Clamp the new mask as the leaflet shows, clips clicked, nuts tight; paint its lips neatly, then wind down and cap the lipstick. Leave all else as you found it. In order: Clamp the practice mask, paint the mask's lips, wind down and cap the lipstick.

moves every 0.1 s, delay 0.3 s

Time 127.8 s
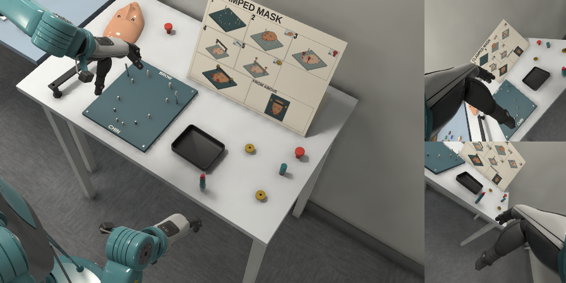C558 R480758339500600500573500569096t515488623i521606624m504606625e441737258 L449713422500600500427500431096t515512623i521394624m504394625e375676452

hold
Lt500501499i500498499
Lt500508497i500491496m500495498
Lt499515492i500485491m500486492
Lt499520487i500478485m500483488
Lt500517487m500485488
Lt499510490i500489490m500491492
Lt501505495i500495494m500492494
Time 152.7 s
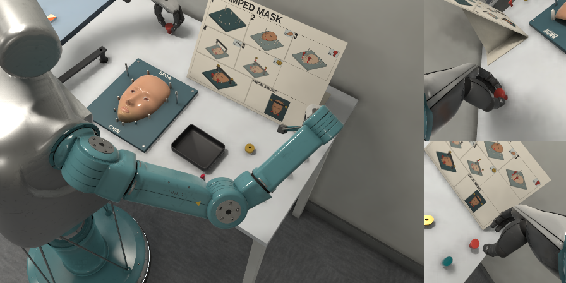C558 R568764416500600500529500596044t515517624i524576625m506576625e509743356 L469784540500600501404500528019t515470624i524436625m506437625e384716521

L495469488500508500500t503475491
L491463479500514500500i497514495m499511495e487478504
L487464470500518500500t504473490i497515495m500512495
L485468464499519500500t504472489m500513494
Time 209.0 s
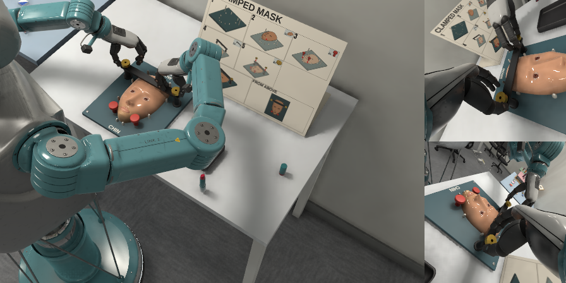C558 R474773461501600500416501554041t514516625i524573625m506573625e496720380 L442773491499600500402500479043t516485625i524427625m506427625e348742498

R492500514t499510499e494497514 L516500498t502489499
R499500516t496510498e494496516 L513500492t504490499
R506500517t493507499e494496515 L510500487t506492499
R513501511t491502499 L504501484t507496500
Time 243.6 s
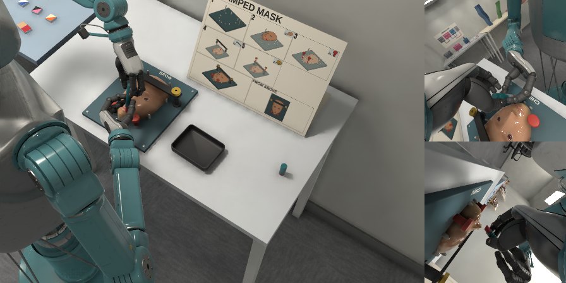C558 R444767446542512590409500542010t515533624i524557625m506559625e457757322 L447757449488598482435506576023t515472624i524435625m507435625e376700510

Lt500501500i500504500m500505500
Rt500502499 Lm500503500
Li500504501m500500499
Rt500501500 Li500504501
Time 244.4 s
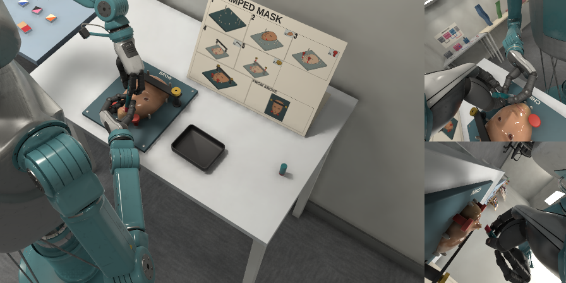C558 R444767446542512590409500542011t515532624i524557626m506559626e457757322 L447757450488598482435506576014t515471625i524443626m507440625e376700510

hold
Lt501490497m499504498
Li499504499m500505498
Lt500491498
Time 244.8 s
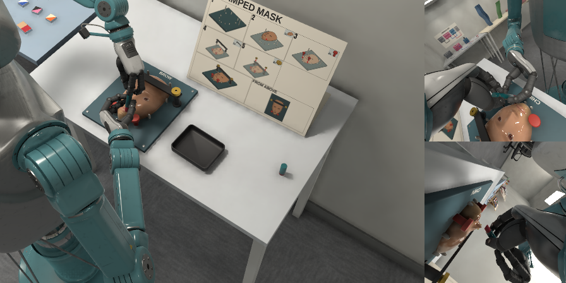C558 R444767446542512590409500542011t516532625i524557626m506559626e457757322 L447757450488598482435506576009t516468624i524447625m506441625e376700510

Lm500506498
hold
L499499498501500499500
L498499497502500498500
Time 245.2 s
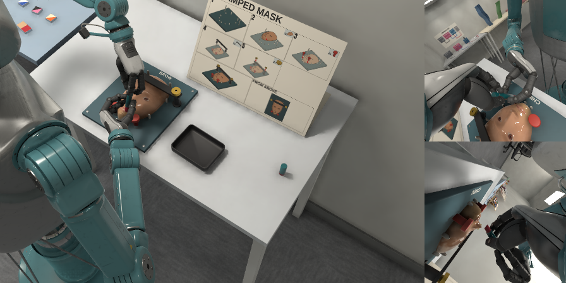C558 R444767446542512590409500542011t516532625i524557626m506559625e457757322 L447757450488598482435506576009t515467624i524447625m506441625e376700510

L497499497502500498500
L497498497501500498500
L497498497502500498500
L498499497
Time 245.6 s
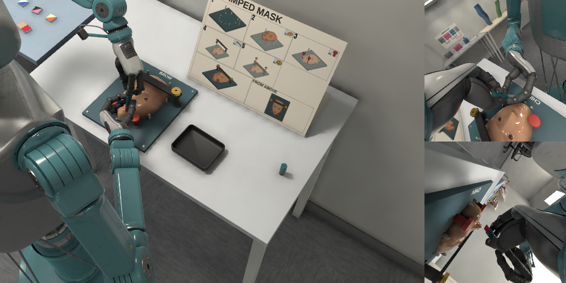C558 R444767446542512590409500542011t516532625i524557626m506559625e457757322 L446757449490598484436506576008t515467624i524448625m506441625e376699510

L499499498
hold
Rt500502500i500502500 Lm500507497
Rm500501500
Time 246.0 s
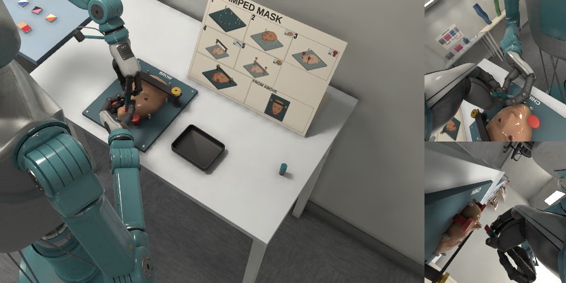C558 R444767446542512590409500542009t516533625i524557626m506559625e457757322 L446756448492599486436506576008t515467624i524448625m506441625e375698511

Rt499499500i500504500m500503500
Rt499492500i500509500m500508500
hold
hold
hold
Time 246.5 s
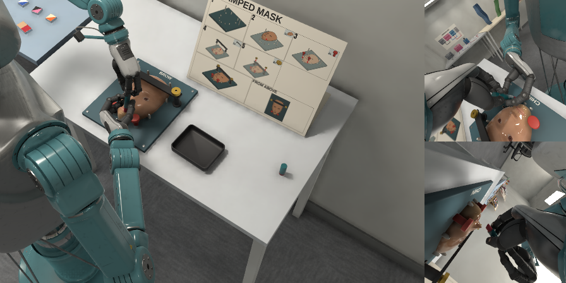C558 R444767446542512590409500542010t516534625i524559626m506559625e457757322 L446756448492599486436506576008t515467624i524448625m507441625e375698511

hold
hold
hold
L500500500501500499500
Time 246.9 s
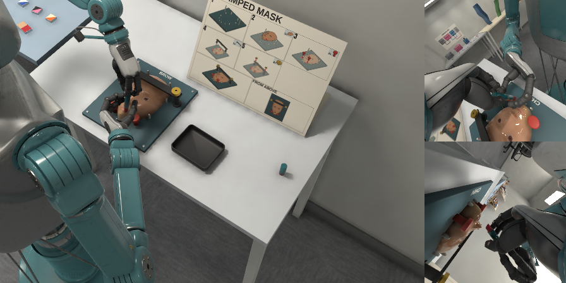C558 R444767446542512590409500542025t515527625i524567626m506567625e457757322 L446756448492599486436506576008t515467624i524448625m507441625e375698511

L499500499504500498500
L498500499506500497500
L498499498509500495500e502484500
L499499498511500494500
L498499498512500494500
L498499498510500494500t499491497m499508496
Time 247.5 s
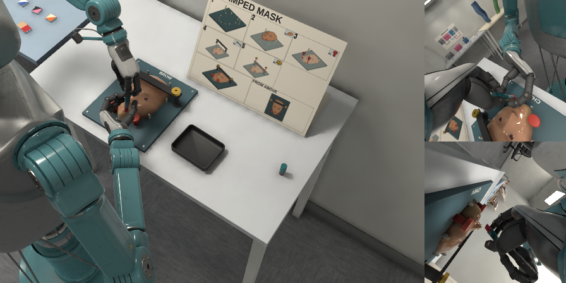C558 R444767446542512590409500542025t515527625i524567626m506567625e457757322 L445756448496600492436503577008t515467624i524448625m507441625e376695511

L499500499506500497500
Li499502499
L500500500
hold
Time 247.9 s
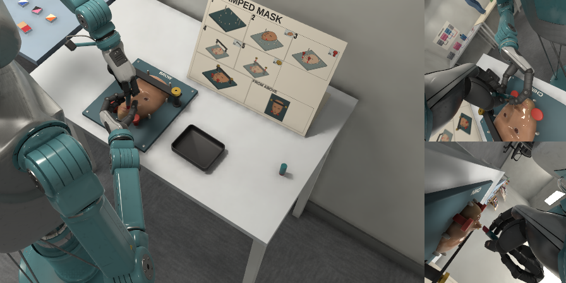C558 R444767446542512590409500542025t515527625i524567626m506567625e457757322 L445756447505600508436497577008t515467624i524448625m506441625e377690510

Rt500502500i500499500m500499500
hold
R501501501t500504500i500497500m500497500
Rt500502500i500499500m500499500
Rt501510497i499495498m500495498
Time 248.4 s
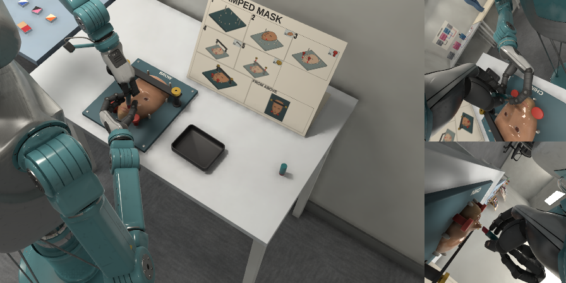C558 R444767446542512590409500542024t515527625i524566626m506566625e457757322 L445756447504600509436496577008t515468624i523448625m506442625e377689510

Rt500502500i500497500m500498500
Rt501506498i500497499m500497499
Rt501514496i499493499m500494498
Rt503525490i498488496m499489495
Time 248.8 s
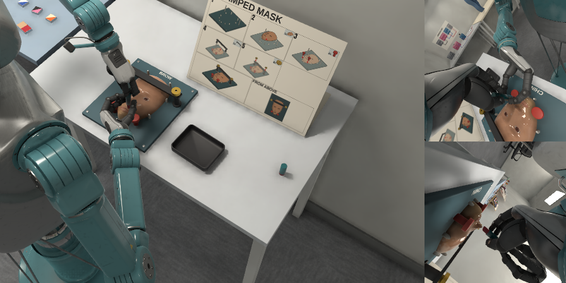C558 R445768446542512590409500542014t515533624i524563625m506563624e457757322 L445756447504600508436496577008t515468624i523448625m506442625e377689510

Rt503528487i497485494m499487493
Ri498484494m499486494
Rt503525489i498485494m499487494
Rt502523490i498486495m499488495
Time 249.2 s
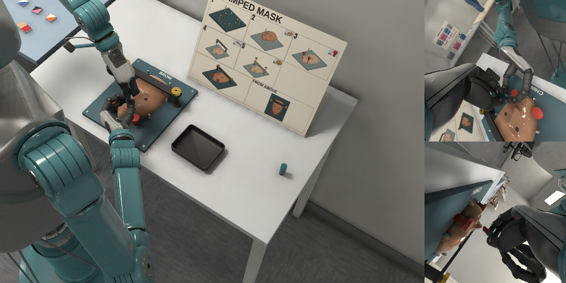C558 R445768446542512590409500542009t516537623i524561625m506561624e457757322 L445756447504600508436496577008t515468624i523448625m506442625e377689510

Rt502522491i497487496
Rt502520492i498488496m500490496
Rt502517493i499490496m500492496 Lt499493498m500506497
Rt501516494i499490497m500492497 Lt500498500i500501500m500502499
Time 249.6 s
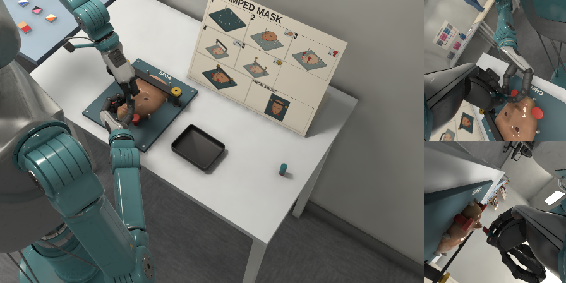C558 R445768446542512590409500542009t515537623i523561625m505560624e457757322 L445756447504600508436496576008t515468624i523448625m506442625e377689510

Rt501515495i499491497m500493497 Lt500501500i500499500m500499500
Rt501514495i499492497 Lt500501500i500498500
Lt500502500i500497500m500498500
Rt501514495m500494498 Lt500502500i500497500m500497500
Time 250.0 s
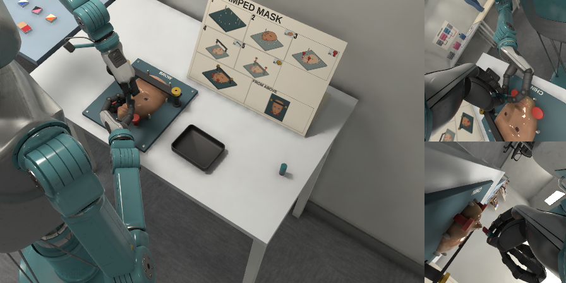C558 R445768446542512590409500542010t515536623i524561625m506560624e457757322 L445756447504600508436496576010t515469624i523448625m506441625e377689510

Lt500505500i500492500m500494500
Rt501515495 Lt500506500i500489500m500494500
Rm499493497 Lt500504500i500490500
Lt500501500i500493501
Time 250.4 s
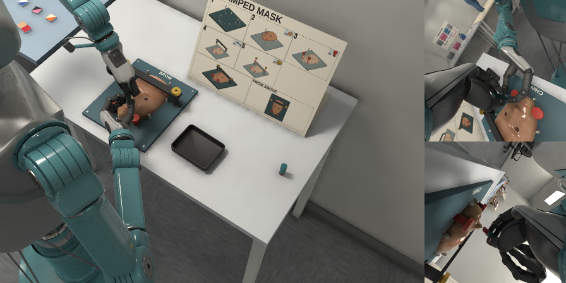C558 R445768446542512590409500542010t515536623i524560624m507560625e457757322 L445756447504600508436496577016t515472624i523444625m506437625e377689510

Lt500498500
hold
hold
L501501502496500502500
